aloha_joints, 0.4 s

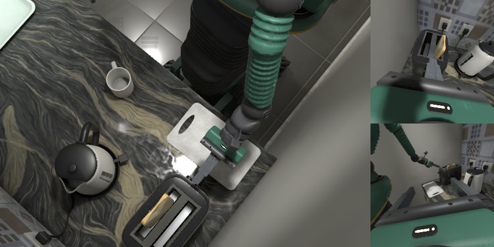R joints 38 31 4 119 64 88 25, 425 -157 360, 20 96 -21, 98 -19 5, 110. L joints 6 37 -21 124 -30 -43 -155, 603 362 234, 84 9 -53, 11 -99 0, 0. Torso joints 799. Base. Camera 681 392 1359, -14 -14 -98, -72 69 0
[0.096, 0.653, -0.360, 2.162, -0.522, -0.758, -2.708, 0.00, 0.656, 0.539, 0.075, 2.081, 1.112, 1.541, 0.443, 1.00, 0.799, 0.000, 0.000, 0.000]

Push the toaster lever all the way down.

[0.073, 0.845, -0.397, 2.157, -0.444, -0.936, -2.736, 0.00, 0.657, 0.540, 0.074, 2.082, 1.111, 1.541, 0.441, 1.00, 0.800, 0.000, 0.000, 0.000]
